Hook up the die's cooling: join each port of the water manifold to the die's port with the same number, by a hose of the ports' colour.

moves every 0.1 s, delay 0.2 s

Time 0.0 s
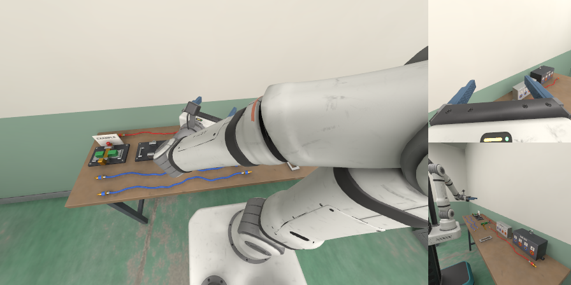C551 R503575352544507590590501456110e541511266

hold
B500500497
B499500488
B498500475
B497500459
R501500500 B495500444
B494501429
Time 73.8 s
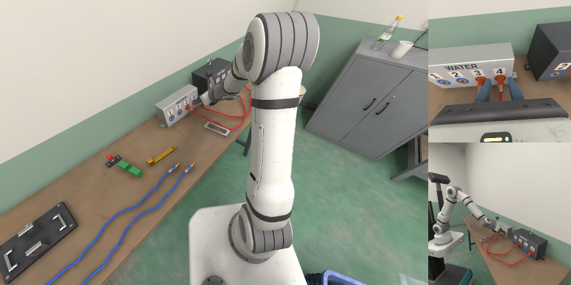C551 R483616416438558553566501576037e526522316

R493496471492515500500
R491499470492516500500
R491499469493516500500
R490499468493516500500
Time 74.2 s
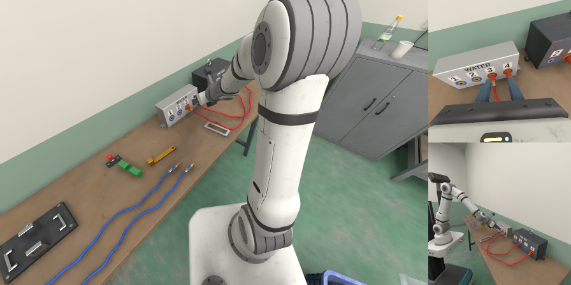C551 R480614404451564559581509558037e525516302

R490500467493516501500
R490500468494516501500
R492500474495513501500
R494501479496509500500
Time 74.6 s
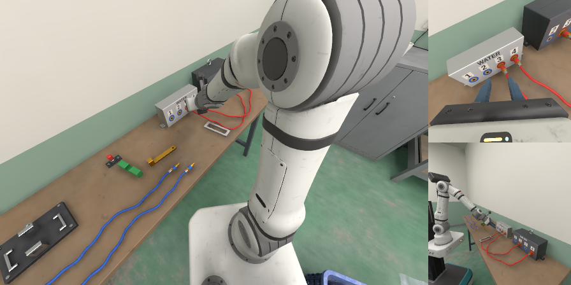C551 R476613392463569562591513539037e524513289

R495502483497507500500
R494501483498507501500
R492501477497510501500
R490501468496514501500
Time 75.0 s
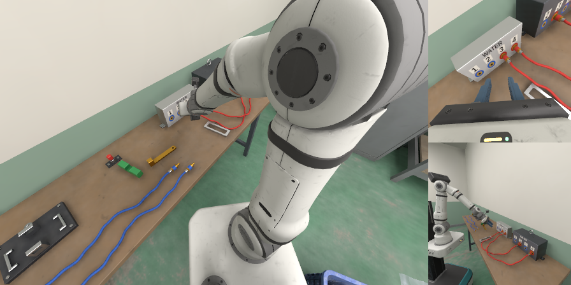C551 R473613383472572563596516525037e525512283

R488501461496516501500
R488502457495517501500
R487503457496517500500
R487504456496518499500
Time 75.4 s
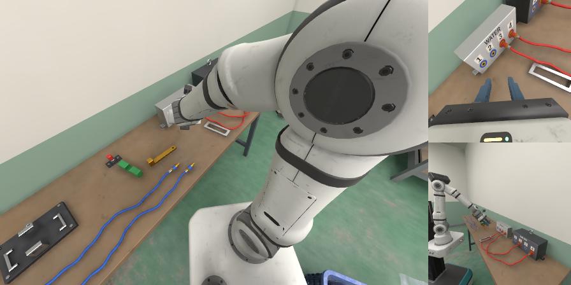C551 R468613369484575564598518504037e527511277

R487505456496518498500
R487506456497517497500
R487507457498517496500
R487508457499517494500
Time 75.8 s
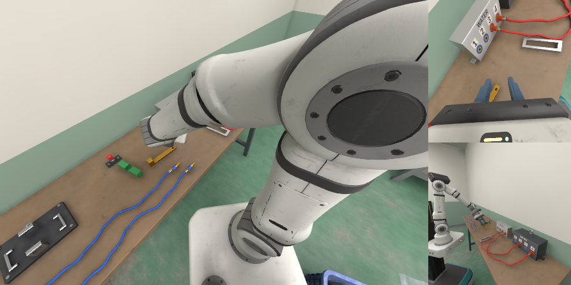C551 R462615350503578563596515477037e524511276

R488508459501516493500
R489508461502516492500
R490509463503516492500
R490509465504515492500
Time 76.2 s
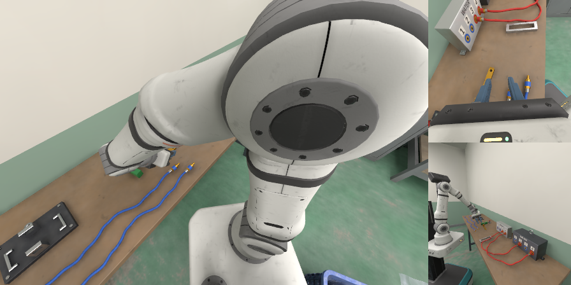C551 R457618333526575561589507455037e511513277

R492509470504513492500
R494508477504510493500
R496509485503507495500
R499511493502504498500
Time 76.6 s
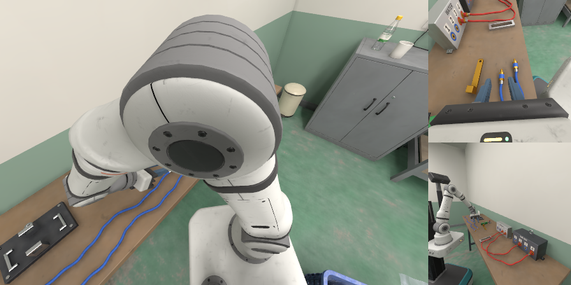C551 R453622319546566559578501438037e495518276

R501510498
hold
hold
hold
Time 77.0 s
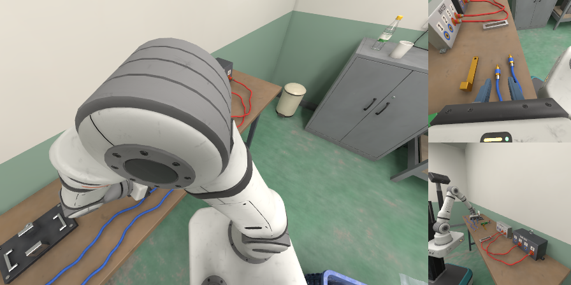C551 R453625318548565559577501436037e490520275

hold
R504505509500500499500
R509510518500501499500
R512513522
R512513522
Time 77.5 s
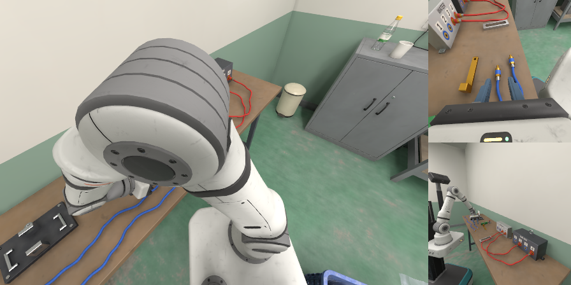C551 R455627322549564558576500436037e489521277

R510511516
R506510510500501500497
R503510505
R502510504500500500500
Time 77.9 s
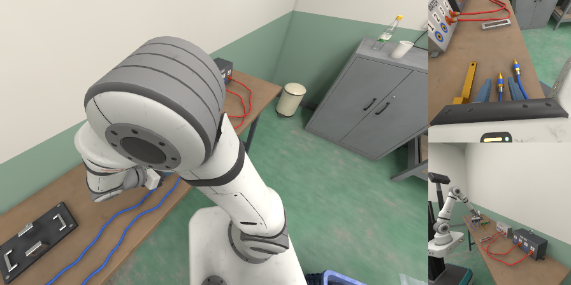C551 R459632328550565558576500435037e488522281

R502510503500500500496
R502510502
hold
hold
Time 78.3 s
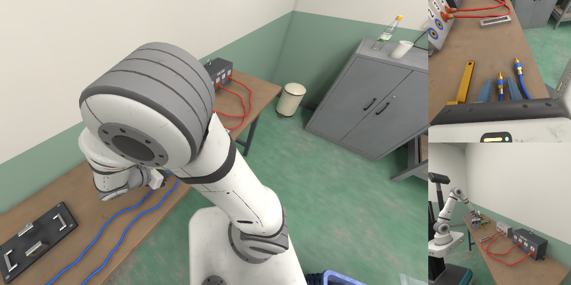C551 R460637330550565558576500435032e485523282

R500500500500500500468
hold
hold
hold
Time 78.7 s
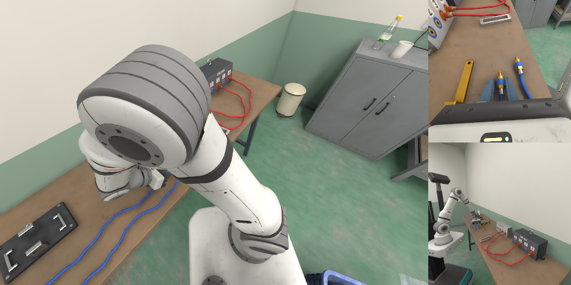C551 R460637330550564558576500435017e485523282

hold
hold
R500486500
R501471502500500502500
R503461511500500507500
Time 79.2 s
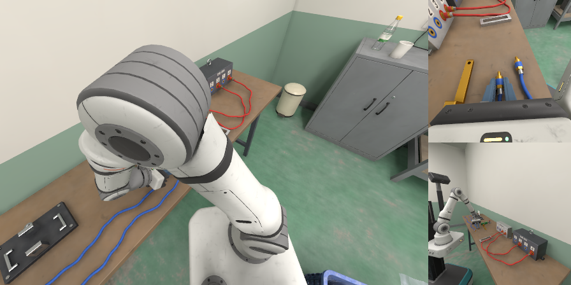C551 R460635330550564558576499435016e486523282

R505458521502500512500
R507459529503500516500
R510460533504499518500
R512461538506499518500
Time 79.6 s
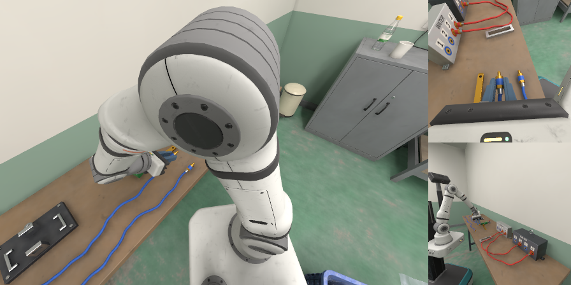C551 R462618338539570559574513435016e506515280

R514462540507499516500
R515464541507498514500
R518466541508497512500
R521467543509497509500
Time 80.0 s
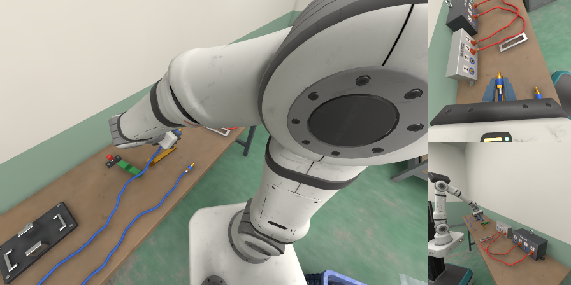C551 R468602354521572566570536438016e525511275

R522469544509497506500
R524473545508496504500
R526475545508496502500
R528477545508495500500
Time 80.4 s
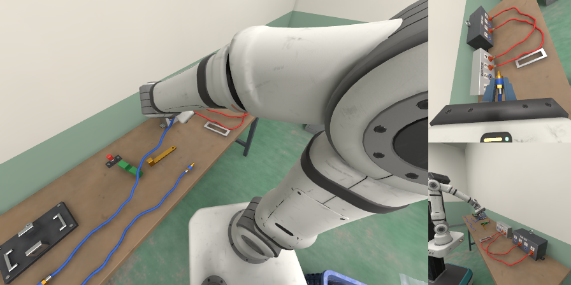C551 R478589373510565575568550447016e534511269

R529479545508495498500
R531481545508495496500
R530482546508495495500
R530482546507494494500
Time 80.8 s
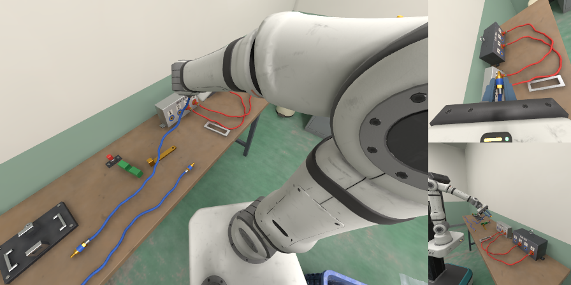C551 R491580392505556582573554458016e533511269

R530482546507493493500
R531482546507493493500
R530483546506492492500
R530484546506491491500
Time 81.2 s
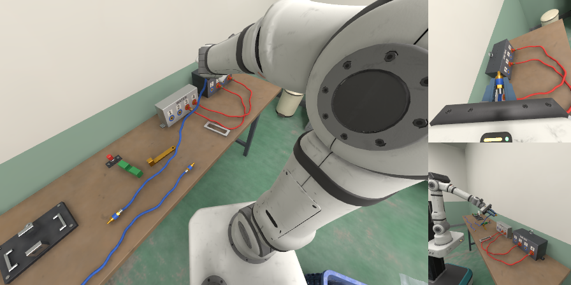C551 R505572411502548588581550471016e530511275

R530486546506490490500
R529490547505488489500
R527495546504487488500
R524501542503486488500
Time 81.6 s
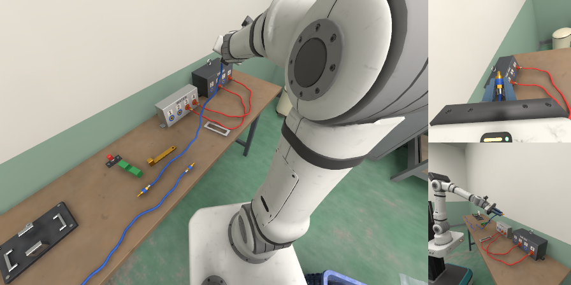C551 R520566432493541591592537490016e530512288

R520506537502485488500
R516511533501485488500
R514516530500484489500
R511521526499484490500
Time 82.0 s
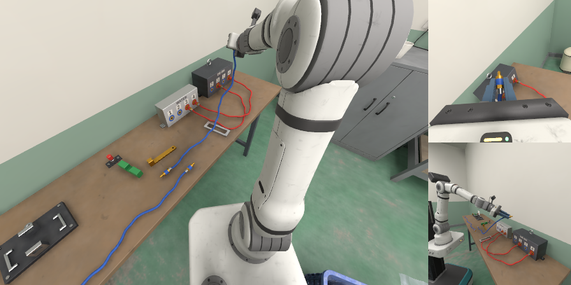C551 R528570447480542588597521512016e533517304

R510525523498484490500
R507528519498484491500
R505532517498483492500
R503535515497483492500
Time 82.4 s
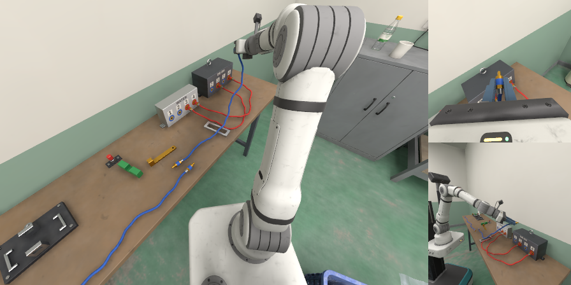C551 R532580456467548581594510533016e538524319

R501537514497483492500
R500539511496483493500
R500541509496482494500
R498544507496482494500
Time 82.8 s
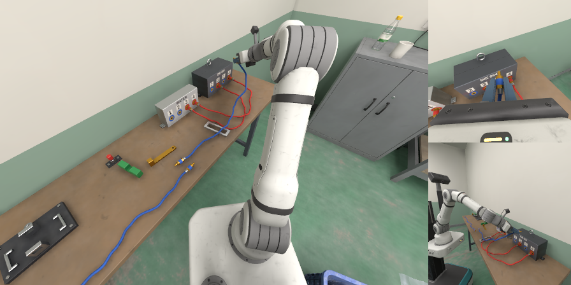C551 R533596461453556568583502555016e543534334

R497544506496483494500
R496541506497486495500
R495537506498490497500
R494532505
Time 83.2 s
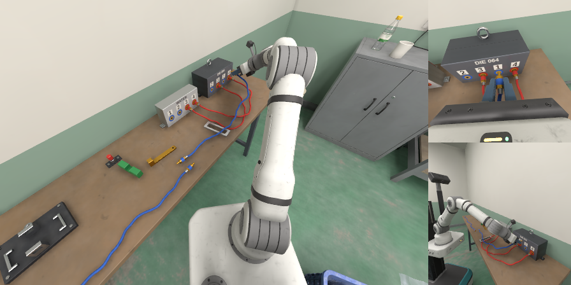C551 R532617464443564551566500575016e547547347

R493526505500498500500
R494517505
R495509504
R497503502
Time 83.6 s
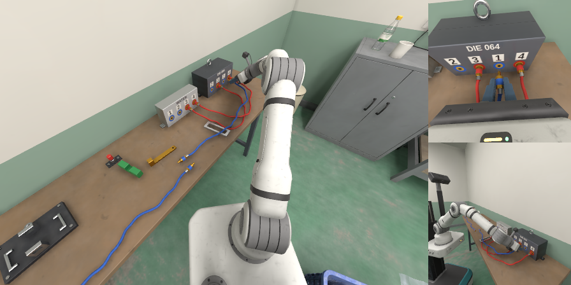C551 R529626467441565549564500577016e547554352

hold
hold
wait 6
R495504504
R491508507
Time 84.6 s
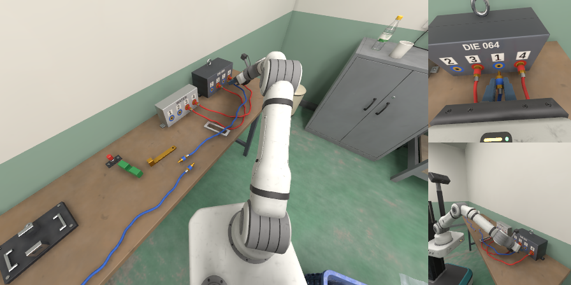C551 R529627467441565549564500577016e546555353

R490508507
R492504506
R494501505
R494501505
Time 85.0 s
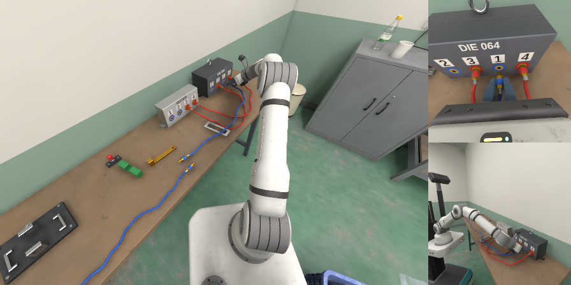C551 R525630470441565549564500577016e545558355

R494500505
R494499504
R495500503
hold
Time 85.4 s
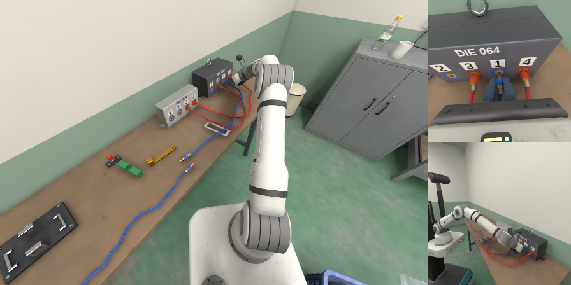C551 R523630472441565548564500577016e544560357

hold
R494500504
R491500506
R489500508
